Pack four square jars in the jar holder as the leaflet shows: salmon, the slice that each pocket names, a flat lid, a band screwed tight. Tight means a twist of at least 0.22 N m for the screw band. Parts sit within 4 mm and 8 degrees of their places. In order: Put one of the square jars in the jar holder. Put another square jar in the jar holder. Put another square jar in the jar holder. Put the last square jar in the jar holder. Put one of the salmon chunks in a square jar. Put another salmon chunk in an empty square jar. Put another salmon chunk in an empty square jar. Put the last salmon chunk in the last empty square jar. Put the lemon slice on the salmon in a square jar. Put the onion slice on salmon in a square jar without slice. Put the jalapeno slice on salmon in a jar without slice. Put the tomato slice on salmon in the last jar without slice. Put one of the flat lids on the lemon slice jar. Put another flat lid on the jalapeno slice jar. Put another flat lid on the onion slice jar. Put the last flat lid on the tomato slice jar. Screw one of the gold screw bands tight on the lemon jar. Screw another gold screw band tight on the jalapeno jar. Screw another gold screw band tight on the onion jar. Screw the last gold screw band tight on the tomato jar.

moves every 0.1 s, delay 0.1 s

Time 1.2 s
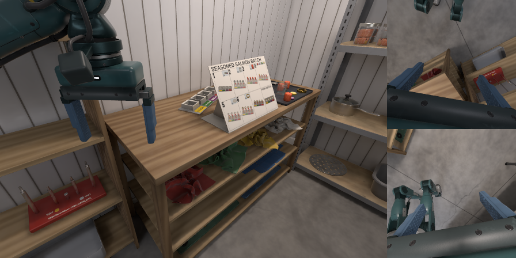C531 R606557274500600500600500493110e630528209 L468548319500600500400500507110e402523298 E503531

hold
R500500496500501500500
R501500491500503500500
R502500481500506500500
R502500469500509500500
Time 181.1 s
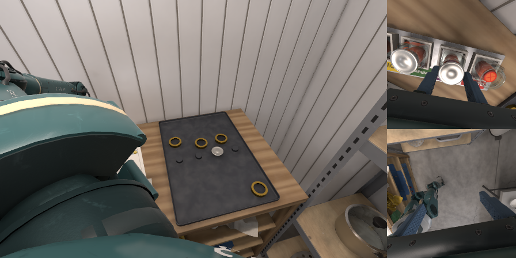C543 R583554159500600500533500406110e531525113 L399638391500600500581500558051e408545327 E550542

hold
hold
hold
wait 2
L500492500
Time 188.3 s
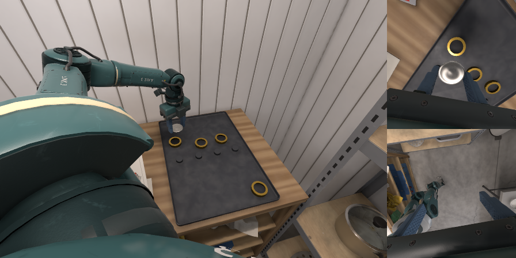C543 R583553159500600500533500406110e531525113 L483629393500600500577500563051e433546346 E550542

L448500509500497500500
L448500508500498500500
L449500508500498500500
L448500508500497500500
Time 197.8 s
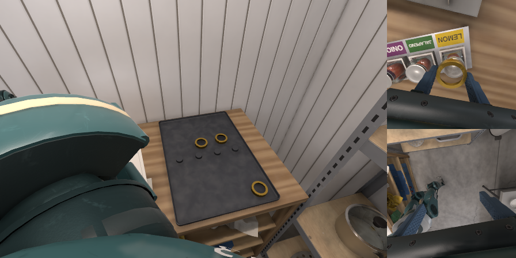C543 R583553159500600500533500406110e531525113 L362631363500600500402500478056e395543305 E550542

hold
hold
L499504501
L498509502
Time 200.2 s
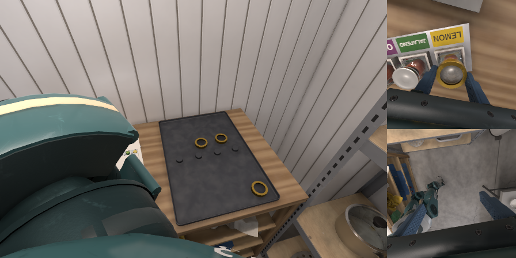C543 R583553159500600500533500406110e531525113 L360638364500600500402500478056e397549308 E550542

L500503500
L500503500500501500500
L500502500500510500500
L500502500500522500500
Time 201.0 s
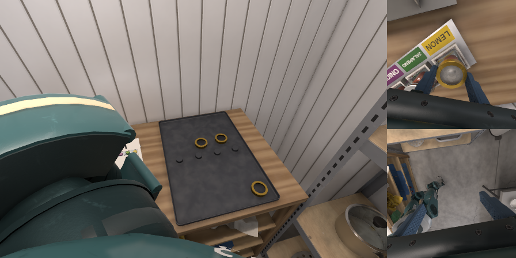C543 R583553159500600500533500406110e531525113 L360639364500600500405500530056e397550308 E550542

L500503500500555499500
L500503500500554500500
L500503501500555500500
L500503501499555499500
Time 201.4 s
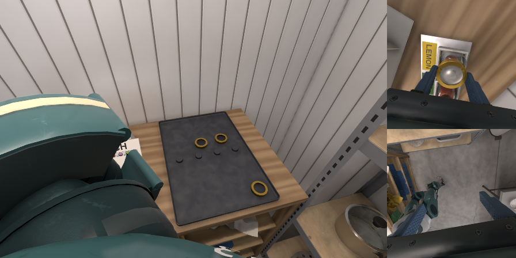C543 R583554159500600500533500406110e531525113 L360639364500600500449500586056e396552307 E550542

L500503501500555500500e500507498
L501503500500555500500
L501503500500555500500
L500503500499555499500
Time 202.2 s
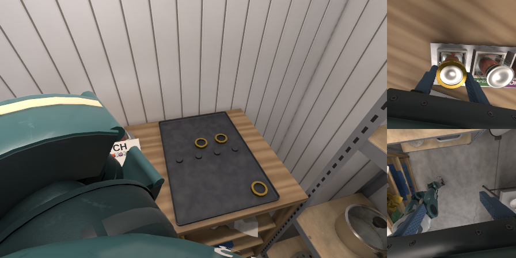C543 R583554159500600500533500406110e531525113 L360640364500600500595500533056e397555306 E550542

L500503500500555499500
L500503500500555499500
L500503500500555499500
L501503500500555499500
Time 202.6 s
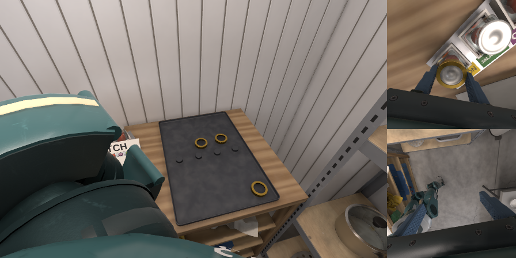C543 R583554159500600500533500406110e531525113 L360640364500600500588500452056e396556305 E550542

L501503500500555499500
L500503500499555499500e502506498
L500503500499555499500
L500503499499554499500
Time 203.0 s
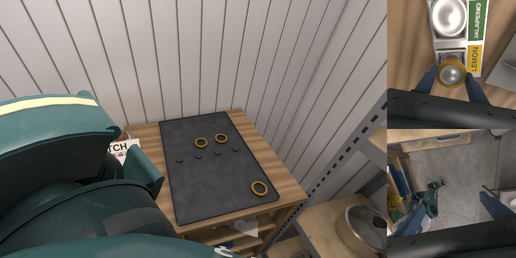C543 R583554159500600500533500406110e531525113 L360640364499600500523501403056e396557304 E550542

L500503499499555500500
L500503500499552500500
L500503500499542500500
L500503500499529500500
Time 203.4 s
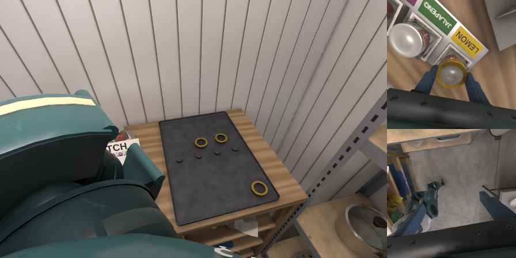C543 R583553159500600500533500406110e531525113 L360640364500600501445500417056e397558304 E550542

L500503499499515500500
hold
L500503499500501500500
hold
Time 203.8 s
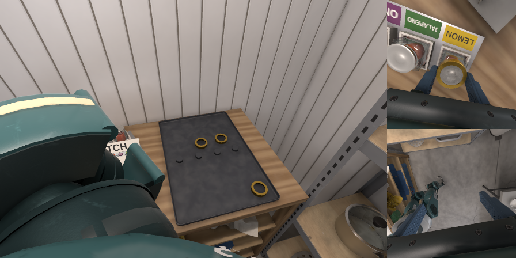C543 R583553159500600500533500406110e531525113 L360640364500600500425500434056e397558304 E550542

hold
L500503500499500500515
L500503500499500500513
L500502500
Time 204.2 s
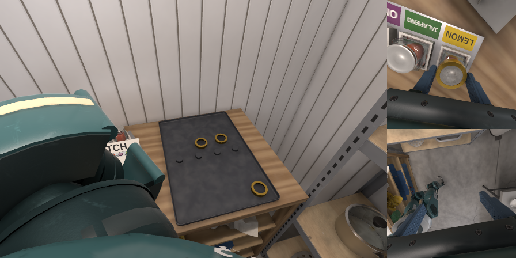C543 R583553159500600500533500406110e531525113 L360640364500600500425500434060e397558304 E550542

hold
L500499500500499500500
L500500500500493500500
L500500500500484500500
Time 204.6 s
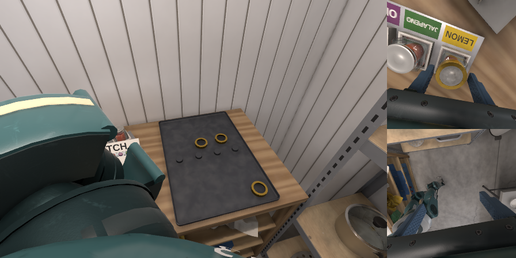C543 R583553159500600500533500406110e531525113 L360641364500600500426500433069e397558305 E550542

L500500500500471500500e501502497
L500500500500460501500
L500500500500455501500
L500499500500454500500
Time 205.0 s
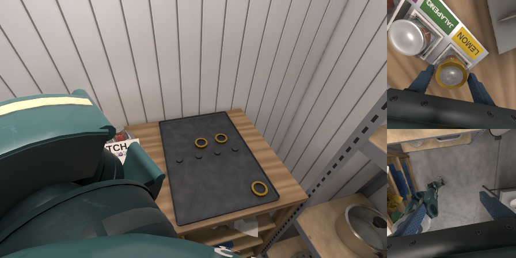C543 R583554159500600500533500406110e531525113 L360641364500600500467500406069e397559304 E550542

L501500500500454500500
L500500500500457501500
L500500500501467500500
L500500500500478500477
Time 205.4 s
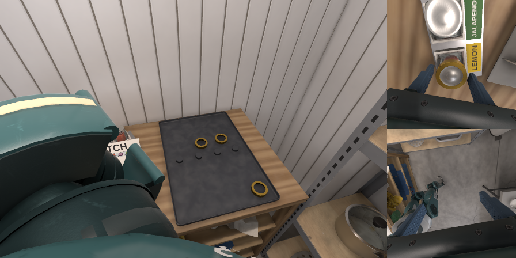C543 R583554159500600500533500406110e531525113 L360641364500600500532500405069e397557305 E550542

L500500500500489500500
hold
L500500499
L500500499500502500500
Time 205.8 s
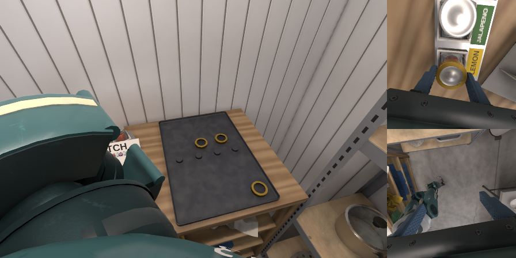C543 R583554159500600500533500406110e531525113 L360641364500600500545500411058e397557305 E550542

L500500500500509500500
L500500500500520500500
L500500500500534500500e500504498
L500500500500545500500
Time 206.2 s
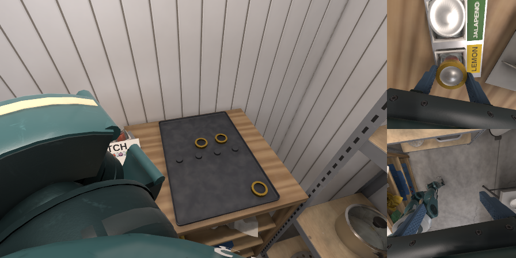C543 R583554159500600500533500406110e531525113 L360641364500600500524500403057e397557304 E550542

L500500500500550499500
L500501500500549499500
L500501500500539500500
L501501500500527500500
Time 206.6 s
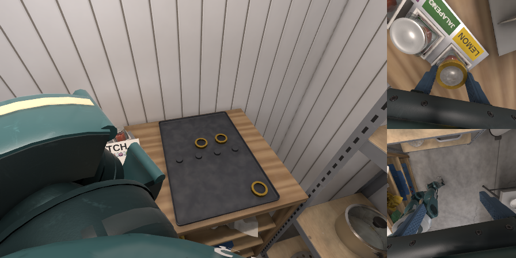C543 R583554159500600500533500406110e531525113 L360641364500600500456500410056e397558304 E550542

L500501500500516500500
hold
hold
L500500500499504500514
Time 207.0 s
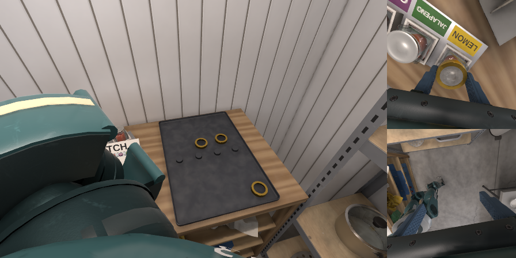C543 R583554159500600500533500406110e531525113 L360641364500600501443501418056e397558304 E550542

L500500500499504500513
hold
L501500500
hold
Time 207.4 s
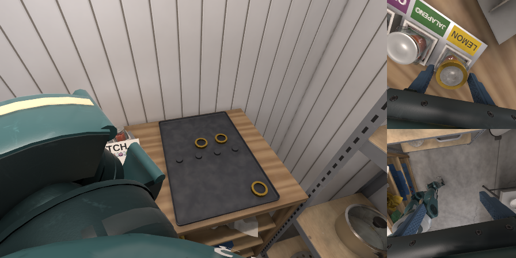C543 R583554159500600500533500406110e531525113 L360641364500600500440500420069e397558304 E550542

hold
hold
L499492500
L502482501500499500500
L513473503500492500500e493483485
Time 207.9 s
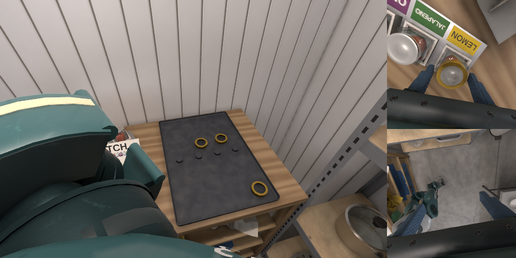C543 R583554159500600500533500406110e531525113 L360640364500600500440500420069e397557304 E550542

L526471506500484500505
L539482510500476500500
L549494512500470500500
L553500513500469500500
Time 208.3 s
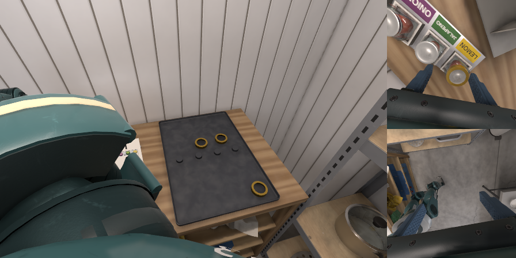C543 R583553159500600500533500406110e531525113 L371629366500600500459500409074e394549299 E550542

L554500514500468500500e502494507
L553500513500467500500e503498509
L553500513501467500500
L552500513501468500500
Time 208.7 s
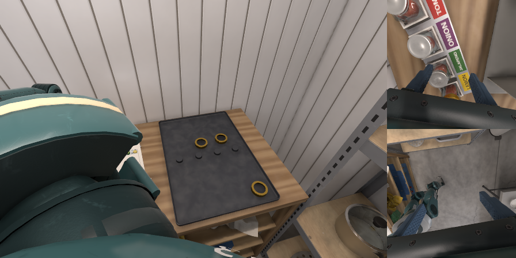C543 R583553159500600500533500406110e531525113 L396629372500600500507500400074e394545302 E550542

L553500513500468499500
L553500513500468500500e510501522
L553500513500468500500e512502525
L552500513500468500500e515502527
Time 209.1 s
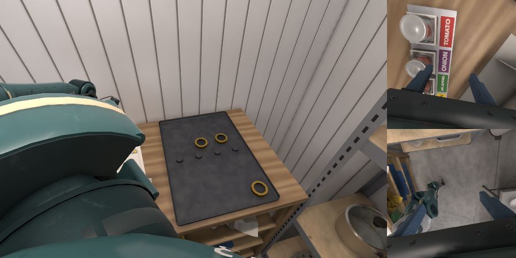C543 R583553159500600500533500406110e531525113 L419629377499600500553500415074e398544311 E550542

L552500513500468500500
L554499514501467499500
L553500513501467500500
L553500513500468500500
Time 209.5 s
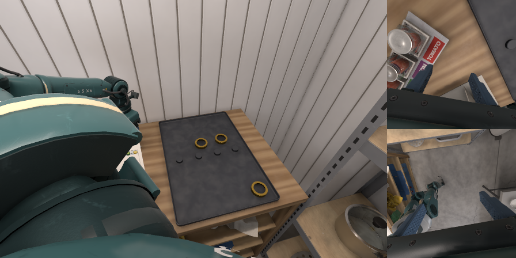C543 R583554159500600500533500406110e531525113 L440629382500600500584500445074e406545324 E550542

L553500513500468500500
L552500513500468500500
L553500513501468500500
L553500513501467500500
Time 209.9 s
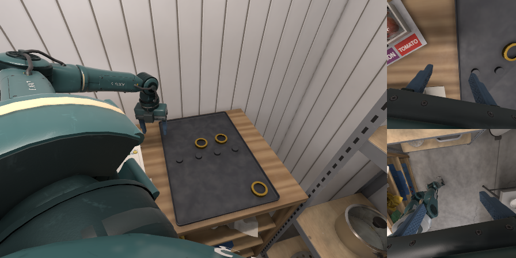C543 R583554159500600500533500406110e531525113 L467630388500600499600500498074e420544338 E550542

L553499513500467500500
L553499513500468500500
L552501513501469500500e546498520
L549508512501470500500
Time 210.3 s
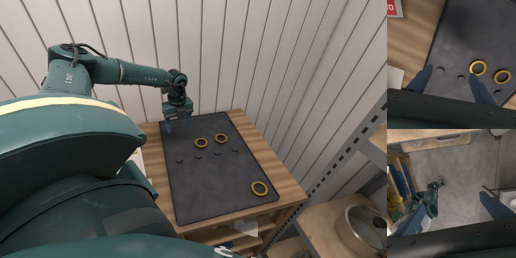C543 R583554159500600500533500406110e531525113 L491629393500600499589501546074e438544348 E550542

L545517512501473499500
L532533508501481500500
L519542505501489500500
L507536502500495499500
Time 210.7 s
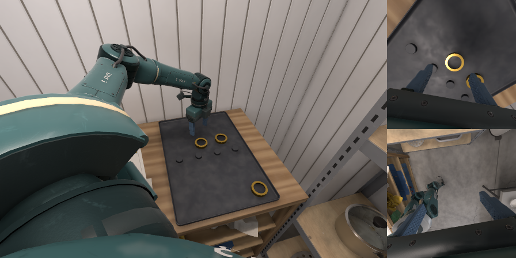C543 R583553159500600500533500406110e531525113 L510637397499600500564501577074e459548354 E550542

L501524501500498499500
L499511501
hold
hold
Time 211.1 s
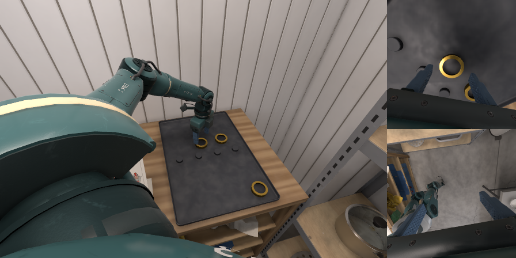C543 R583553159500600500533500406110e531525113 L512649398500600499560500580074e466554353 E550542

hold
hold
L500507500
L501513499
L501517499
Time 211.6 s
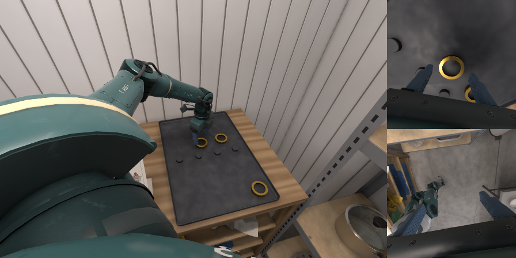C543 R583553159500600500533500406110e531525113 L512651398500600500560500580074e466555353 E550542

L500517500500500500496
L500515500
L500511500
hold
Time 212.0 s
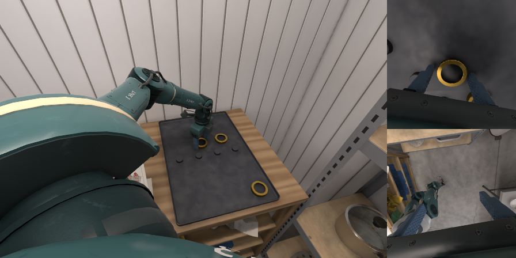C543 R583553159500600500533500406110e531525113 L512658397500600499560500580070e470560352 E550542

L500501500
hold
L500500500501500500476
hold
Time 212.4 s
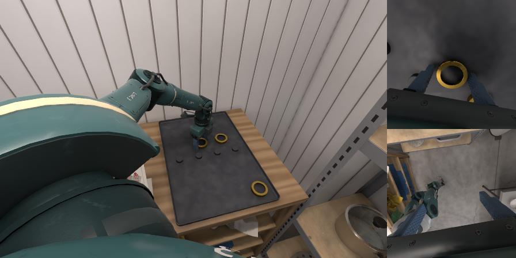C543 R583553159500600500533500406110e531525113 L512659398500600500560500580070e470561352 E550542

hold
hold
hold
hold
L500496500
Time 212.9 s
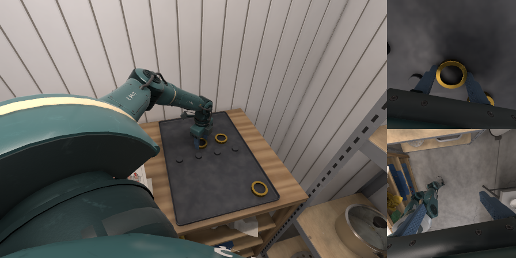C543 R583553159500600500533500406110e531525113 L512659397500600500560500580057e470560352 E550542

L500488500
L500482500
L500480500
L500485500
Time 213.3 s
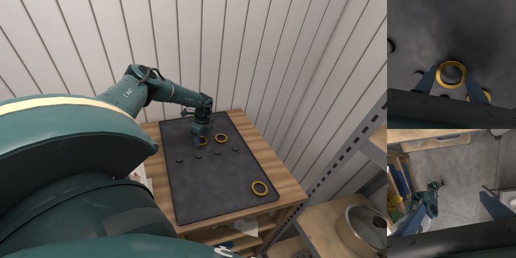C543 R583553159500600500533500406110e531525113 L512654398500600501560499580057e467557353 E550542

hold
L500499500
hold
hold
L500492500
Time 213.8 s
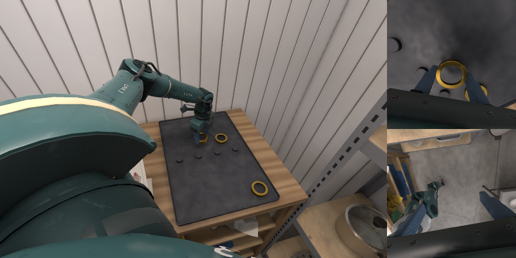C543 R583553159500600500533500406110e531525113 L512650398500600500560500580057e466555353 E550542

L498482500499499500500
L490471498499495500500
L481464496500491500500
L468466494500486500500
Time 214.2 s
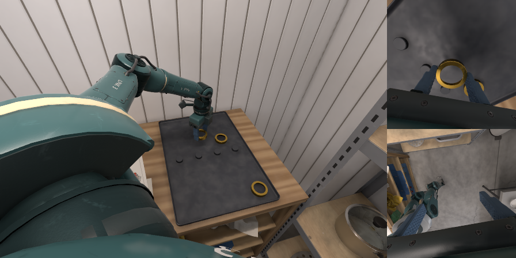C543 R583553159500600500533500406110e531525113 L510642397500600500558500582057e461550354 E550542

L459472493499481500500
L453482492499478500500
L451490491499477501500
L450495491500476501500
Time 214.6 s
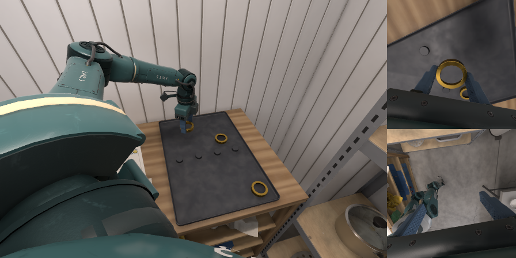C543 R583553159500600500533500406110e531525113 L493630395501600500534500594057e441544350 E550542

L449498491500476500500
L448500491500476500500
L449500491500476500500
L449500491499476500500
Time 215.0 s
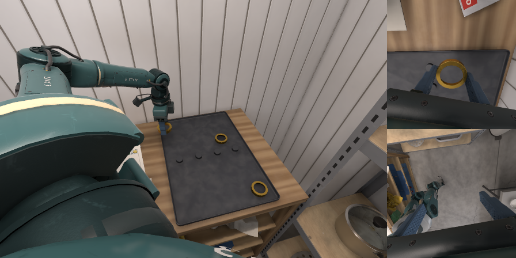C543 R583553159500600500533500406110e531525113 L470628391500600500497500600057e423544340 E550542

L449500491499476500500e472504473
L449501491500476500500e474506472
L449501491500476500500e477506473
L448500491500476501500
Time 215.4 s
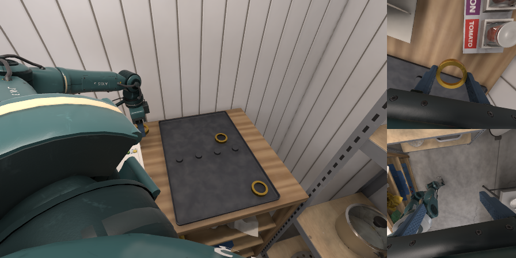C543 R583553159500600500533500406110e531525113 L447628388501600500460500592057e410545328 E550542

L449500491500476501500
L449500491500476500500
L449500491500477500500e487502478
L448500491500476501500e490502482
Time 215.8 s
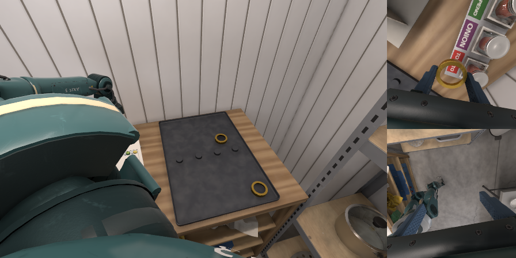C543 R583554159500600500533500406110e531525113 L424628384500600500429500571057e402546317 E550542

L449500492500476501500e492503484
L450501492500476500500
L450502491500476500500
L451503491500477500500
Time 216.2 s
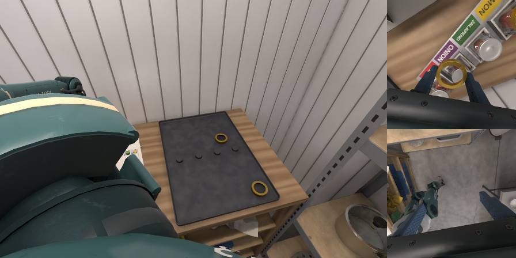C543 R583553159500600500533500406110e531525113 L401628381500600500408500540057e398547310 E550542

L454504492500479501500e499507497
L466505495500485501500
L480506497500490500500
L491504499
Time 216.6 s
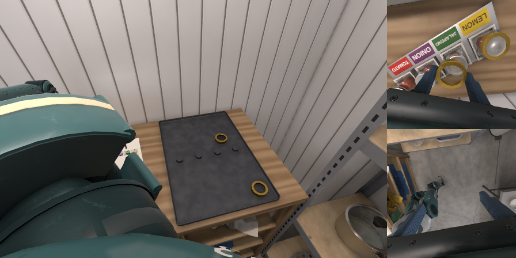C543 R583553159500600500533500406110e531525113 L382630378500600500401500510057e397549309 E550542

L497502500500499501500
L500500500
hold
L500501500
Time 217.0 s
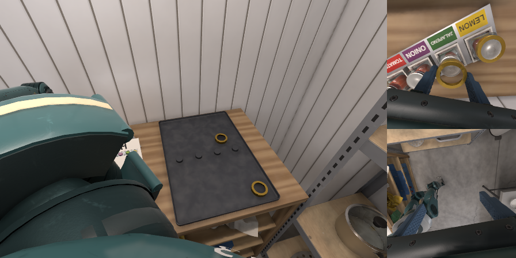C543 R583553159500600500533500406110e531525113 L379631377500600500400500506057e398550309 E550542

L501505500
L501508500
L501509500
L501509500
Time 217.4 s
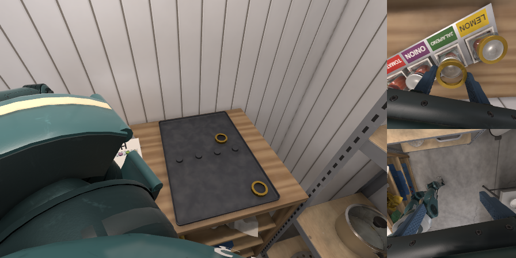C543 R583553159500600500533500406110e531525113 L380633377500600500400500506057e398550310 E550542

L501506500
hold
hold
hold
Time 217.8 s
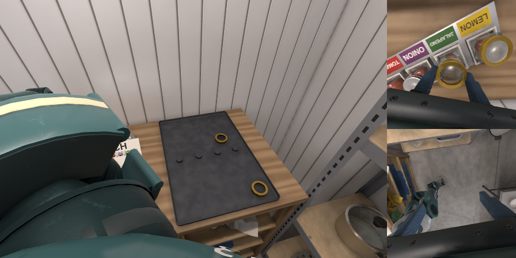C543 R583553159500600500533500406110e531525113 L380636377500600500400500506057e398551310 E550542

L499502500
L499503500
L500504500
L500504500
L500503500
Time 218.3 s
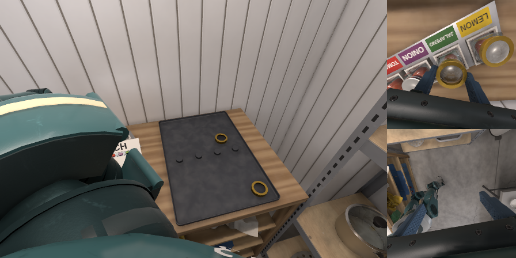C543 R583553159500600500533500406110e531525113 L380637377500600500400500506057e399552311 E550542

L500502500
hold
hold
L500502500
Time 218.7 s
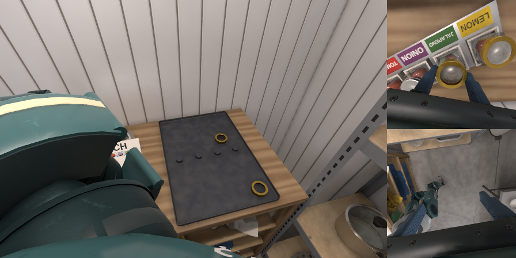C543 R583553159500600500533500406110e531525113 L380638377500600500400500506057e399552311 E550542

L500503500
L500503500
L500503500500502500500
L500502500500510499500
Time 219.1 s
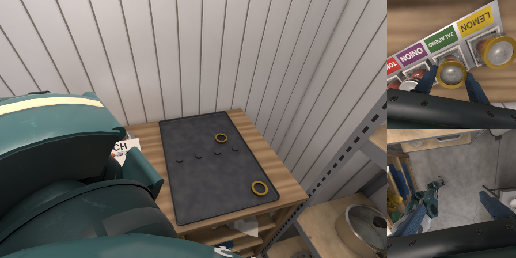C543 R583553159500600500533500406110e531525113 L380639377500600500400500506057e399553311 E550542

L500501500500521499500
L500502500500535500500e500504498
L500502500500547500500
L501502500500552499500
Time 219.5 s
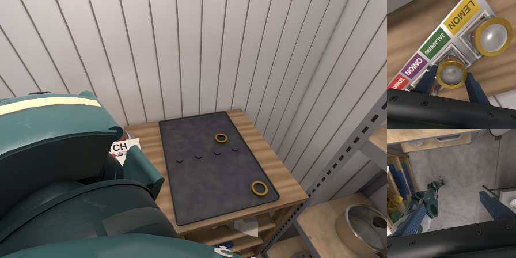C543 R583553159500600500533500406110e531525113 L379639377500600500407500537057e399554311 E550542

L501502500500555499500e500504499
L501502500500554499500
L501502500499554499500
L501502500499554499500e501504500
